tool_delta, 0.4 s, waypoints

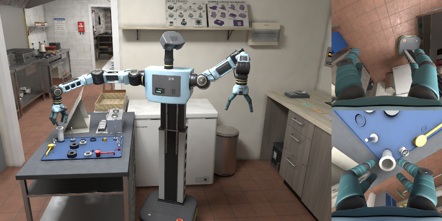R -727 671 1772, 0 100 0, -53 0 -85, 46, tips 18 -31 131, 19 31 131, -19 31 131, -19 -31 131. L 407 452 1436, 0 100 0, -96 0 26, 112, tips 19 66 131, 19 -66 131, -19 -66 131, -19 66 131. Base. Camera 820, 0 31 95, 100 -1 0

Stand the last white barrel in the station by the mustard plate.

R498501539500500500501t500500500i500500500m500500500r500500500 L501500500 B500500500
